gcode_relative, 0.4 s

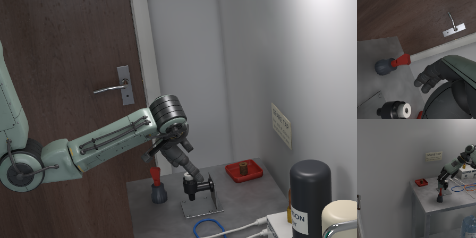R 479 176 126, 40 17 -90, -39 92 0, 100, tips 20 -6 149, 30 114 151, 8 112 150, -14 48 80. Camera 467 -1144 821, 1 92 -39, 99 -6 -12

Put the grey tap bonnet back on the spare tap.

G91 G1 X-48.7 Y26.3 Z14.0 A2.8 B5.9 C-6.2 S69.1
M100 (thumb) 0.1 13.8 0.0
M100 (index) -0.1 -13.1 -0.1
M100 (middle) -0.1 -13.5 0.0
